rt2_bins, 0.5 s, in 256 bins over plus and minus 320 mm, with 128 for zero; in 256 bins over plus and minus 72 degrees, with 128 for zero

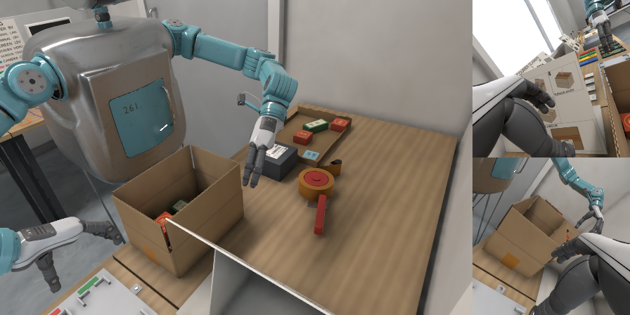R 404 -390 205, 1 19 -98, 14 97 19, 96, tips 15 -12 123, 21 106 124, 4 106 125. L 541 -49 225, -10 -38 -92, -47 83 -29, 64, tips 15 -7 124, 21 -86 125, 4 -86 125. Base. Camera 842 -489 645, -50 65 -57, 82 57 -6

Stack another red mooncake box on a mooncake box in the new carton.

0 128 128 128 128 128 128 0 128 128 128 128 128 128 128 128 128 156 186 110 127 127 161 83 128 128 128 128 128 128 128 128 128 128 128 128
